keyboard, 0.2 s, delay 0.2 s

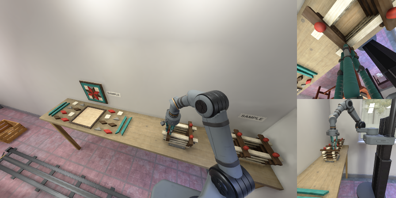R 167 701 449, 0 100 1, 96 0 -28, 24. Base. Camera 866, 0 64 77, 100 0 0

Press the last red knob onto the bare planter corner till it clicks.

> s1 z14
